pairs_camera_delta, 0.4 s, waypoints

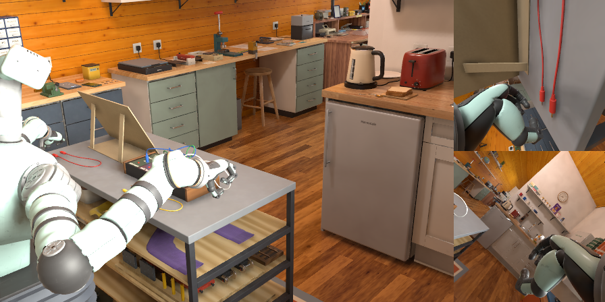R 2 89 1170, 39 68 63, 60 -70 38, 12, tips 14 22 90, 14 56 91, 6 37 62. L -755 -21 2119, -42 51 75, -75 27 -60, 12, tips 14 -22 90, 14 -57 91, 5 -37 62. Base. Camera 748, -4 -93 -35

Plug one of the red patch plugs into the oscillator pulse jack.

R: position x=+1 y=+0 z=+0 rotation rx=+0.0 ry=+0.1 rz=-0.1 grip=+1 thumb thumb_x=+0 thumb_y=+0 thumb_z=+0 index index_x=+1 index_y=+0 index_z=+1 middle middle_x=-1 middle_y=+0 middle_z=-1 | L: position x=+1 y=+7 z=+3 rotation rx=+0.2 ry=+0.1 rz=+0.0 thumb thumb_x=+0 thumb_y=+0 thumb_z=+0 index index_x=-1 index_y=+0 index_z=+0 middle middle_x=+0 middle_y=+0 middle_z=+0 | base forward=+0 left=+0 turn_left=+0.0
